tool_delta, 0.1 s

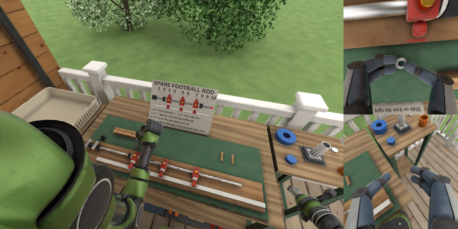R 514 652 175, 52 70 49, 69 0 -72, 42, tips 0 -30 145, 12 29 147, -12 29 146. L -152 807 485, 0 100 0, -90 0 43, 13, tips 0 15 129, 12 -15 130, -12 -15 130. Base. Head 29 47. Camera 837, 0 73 68, 100 0 0

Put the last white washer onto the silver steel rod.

R500500500500500500501t500500500i500500500m500500500 L499500462500500500487t500497498i500503499m500503499 B500500500
